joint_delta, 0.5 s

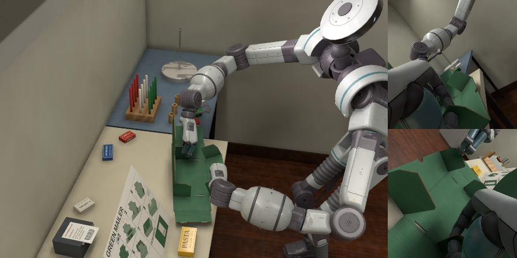R joints 82 44 -71 99 82 -50 -47, 721 -80 837, 25 1 -97, 4 100 2, 0, tips 24 46 134, 28 65 135, 9 57 77. L joints 54 48 -36 97 117 -68 -78, 629 156 874, 3 -50 -87, 9 87 -49, 0, tips 24 -43 133, 28 -68 135, 9 -54 90. Torso joints 467. Base. Camera 1010 1578 2243, -16 -79 -60, -99 17 3

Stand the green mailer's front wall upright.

R497496500487513499488500t503517490i503488492m500499501 L575452463404504410532500t501491497i502508496m500500492 B500500500
